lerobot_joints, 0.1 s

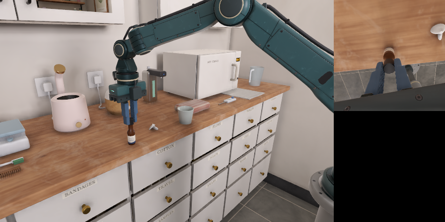R joints 26 48 64 0 67 -167, 533 -259 89, 0 0 -100, -63 -78 0, 20. Camera 383 370 350, 5 -94 -34, -100 -5 0
{"j1.pos": 25.8, "j2.pos": 48.4, "j3.pos": 64.4, "j4.pos": 0.3, "j5.pos": 67.4, "j6.pos": -167.3, "grip.pos": 18}

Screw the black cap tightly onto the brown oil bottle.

{"j1.pos": 25.8, "j2.pos": 48.7, "j3.pos": 64.9, "j4.pos": 0.3, "j5.pos": 66.5, "j6.pos": -167.3, "grip.pos": 1}
